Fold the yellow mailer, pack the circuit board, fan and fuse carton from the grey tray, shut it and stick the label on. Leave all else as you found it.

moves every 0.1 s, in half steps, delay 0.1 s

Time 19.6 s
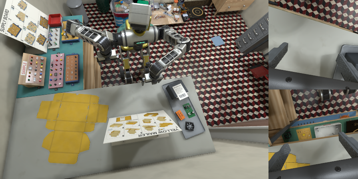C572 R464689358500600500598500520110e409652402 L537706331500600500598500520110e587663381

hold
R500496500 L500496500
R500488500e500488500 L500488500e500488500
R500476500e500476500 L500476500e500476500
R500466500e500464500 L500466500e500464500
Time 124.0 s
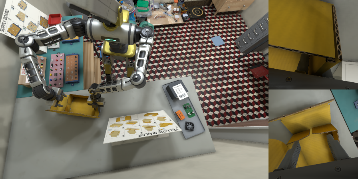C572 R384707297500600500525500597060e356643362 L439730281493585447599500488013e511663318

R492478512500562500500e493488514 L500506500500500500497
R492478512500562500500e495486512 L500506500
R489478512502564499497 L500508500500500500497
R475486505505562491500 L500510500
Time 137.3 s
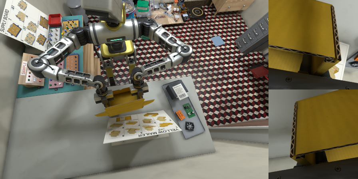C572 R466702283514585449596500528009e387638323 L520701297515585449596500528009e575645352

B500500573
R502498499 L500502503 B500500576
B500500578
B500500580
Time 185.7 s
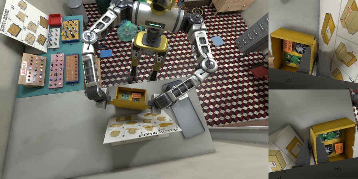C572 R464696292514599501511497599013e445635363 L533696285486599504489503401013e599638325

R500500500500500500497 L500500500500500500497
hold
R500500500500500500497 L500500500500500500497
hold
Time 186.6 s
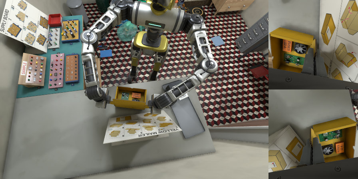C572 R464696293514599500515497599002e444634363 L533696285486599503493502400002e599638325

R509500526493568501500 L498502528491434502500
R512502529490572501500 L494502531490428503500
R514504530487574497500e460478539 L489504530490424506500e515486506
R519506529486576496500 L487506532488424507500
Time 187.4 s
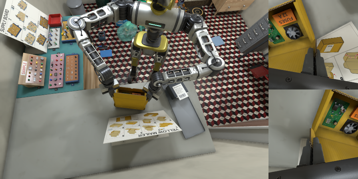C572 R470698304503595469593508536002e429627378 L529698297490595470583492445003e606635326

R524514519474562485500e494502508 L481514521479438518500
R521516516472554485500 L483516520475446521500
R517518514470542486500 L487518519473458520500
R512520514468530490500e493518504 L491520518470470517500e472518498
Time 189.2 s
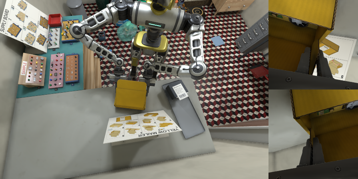C572 R476708312491561422599497486002e423643385 L526708307491561421600503491015e592646325

L502492509500500497500
L506476529500502497500e496482498
L508464543500504497500
L509462548500504497500
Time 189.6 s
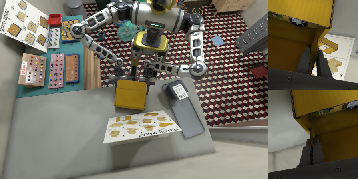C572 R476708312491562422599497486002e423643385 L526706310491561421600502491015e592645325

L528468537500504497500
L561478517
R500502500 L567474499507500499505e571468503
Re498500501 L534456487523498496500e562448505
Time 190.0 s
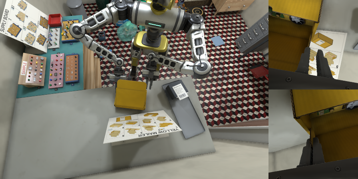C572 R476708312491562422599498486002e423643384 L533699317490561422599500488015e597641325

L503438482533498496505e546442508
L495432481537500495500
L497432481537500495505
L499434483537500495500
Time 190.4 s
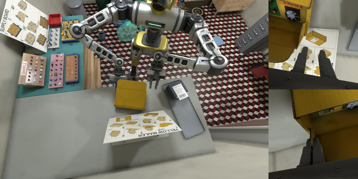C572 R476708312491561422599498486002e423642384 L537687314493577436599500488026e609630327

L475450492536500496500
L436480504536500496500
L405502511536500496500e406496487
L399508514536500496500
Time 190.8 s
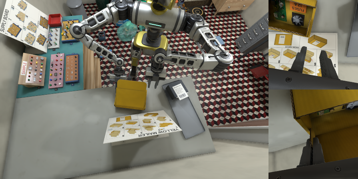C572 R476708312491561421599498486002e423642384 L531677312495591459599500488031e605625327

L402506514533500496500
L405508514533500496500
L420510517531500497500
L449516520527500498500
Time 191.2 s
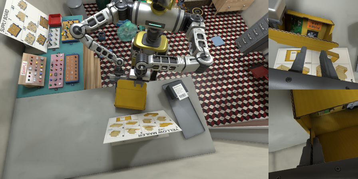C572 R476708312491561421599498486002e423643384 L510678315498599485599500488031e582627326

R500500500500500500514 L473516515520500499500
L490508506
hold
hold
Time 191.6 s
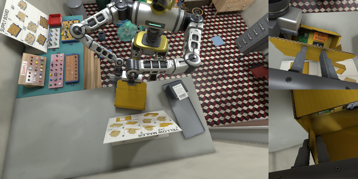C572 R476708312491561422599498486016e423643384 L502681319500600500599500488031e573631328

R501490510
R502476530501498502500
R504464546
R505462550500498503500
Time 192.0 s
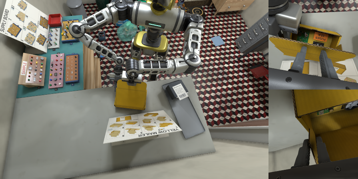C572 R476706315491561422599498487016e422642386 L502681318500600500599500488031e574630328

R481470539500498503500e478480539
R437486524e464480575
R430500507505484503512
R460508489515458511500
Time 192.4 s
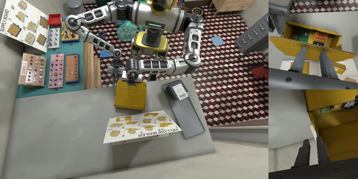C572 R471700324491561422599500488016e416638397 L502681318500600500599500488031e574631328

R489512478518440516512e488488542
R501510476520434515500e497480515
R500508482519438513513
R500502484512450511500
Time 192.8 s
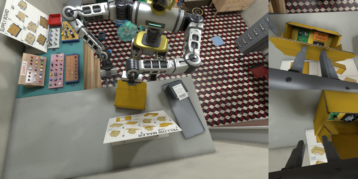C572 R466702320514571431596508527040e413634407 L502681318500600499599500488030e574630328

R500504487511458509500
R497506490512462511512e517466467
R495504488512462511500e511492475
R497506490512460508500e505516481
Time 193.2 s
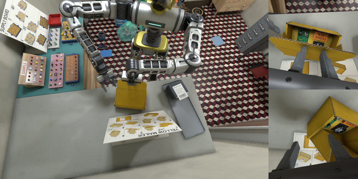C572 R465703317529578445581511558065e416624401 L502681318500600499599500488031e574630328

R499506490512460508500e503530479
R497508490515454511513e507534471
R494508487517442514500e518524453
R492508484518434516512e531516435
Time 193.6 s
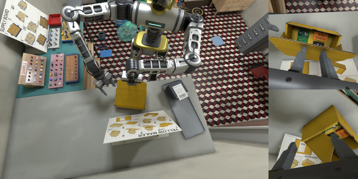C572 R464704315537585463559509580078e417629396 L502681319500600499599500488031e574630328

R492508484520432515500e542512426
R507518486516444513500
R542542488508470506500
R553556492
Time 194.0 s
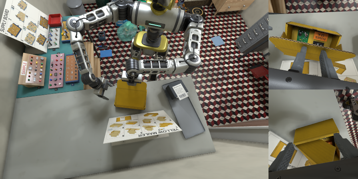C572 R464706311538592493516501599090e426632381 L502681318500600499599500488030e574630328

R533546496
R512532498
R503530500
R502524499
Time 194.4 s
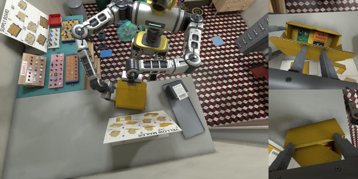C572 R471716310538593496512499599090e430637375 L502681318500600499599500488030e574630328

hold
hold
R500522500500500503500 L500520513
L500538528
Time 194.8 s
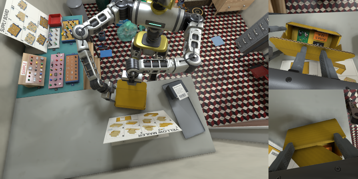C572 R472716310539592496512500599090e430638375 L502681319500600499599500488031e574630328

L501546533500498500500
L501546533
L500550528e502518499
L501552526
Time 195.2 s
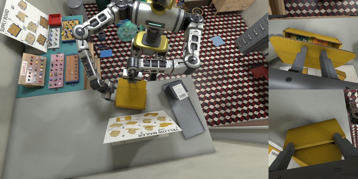C572 R472716310539592496512500599090e430638375 L503689326500600499599500489031e575635327

L502552522
L503554519
L502556514
L501558510
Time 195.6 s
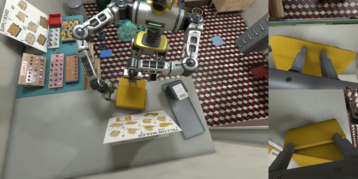C572 R472716310539592496512500599090e430638375 L503700331499600499599500489031e575640327

L501558507
L498558507
L492552512e487520506
L484546518
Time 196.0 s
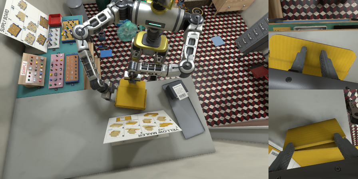C572 R472716310539592496512500599090e430638375 L503712334500600499599500489031e574647328

L487542519
L495542512
L498546501
L498548491
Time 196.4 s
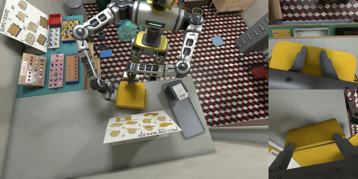C572 R472716310539592497512499599090e430638375 L501720337500600498599500489031e571650329

L498546488
L501542489
R497522500 L500520479
L498496476500500500500
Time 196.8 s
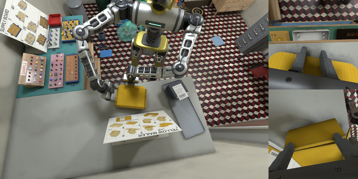C572 R472716310539592496512499599090e430638375 L501729337500600500599500489030e570655331

L497478471
L495464473
L497454474
L495450475
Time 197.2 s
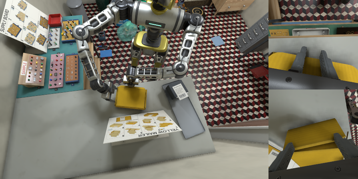C572 R472716310539592496512499599090e430638375 L501726333500600500599500489031e571654330

L496452477e502468493
L496458477e503472495
L496474470e500482497
L493490464
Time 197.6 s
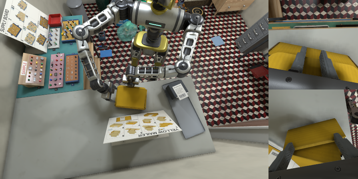C572 R472716310539592496512499599090e430638375 L501716330500600500599500489031e571648329

L495506473
L497514487
L499514493
hold
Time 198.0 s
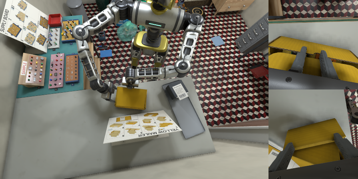C572 R472716310539592496512499599090e430638375 L500716326500600500599500489031e571648329

hold
R489484499498496504500e495480504 Le500502500
R481448493e494466508
R482434466498498501500e508472494
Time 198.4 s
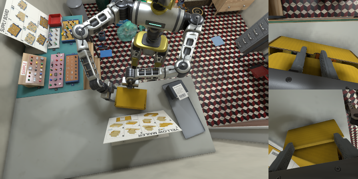C572 R470714310538593497511499599090e430637375 L500716325500600500599500489031e571648329

R486450446e528488471
R502462443e537492464
R521466454
R541476471
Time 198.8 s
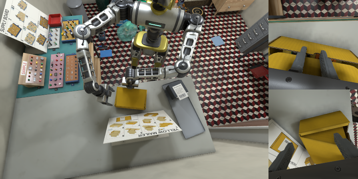C572 R470703300538593497510499599090e435633371 L500716325500600499599500489031e571648329

R551492486
R535516495
R512534498
R500540500
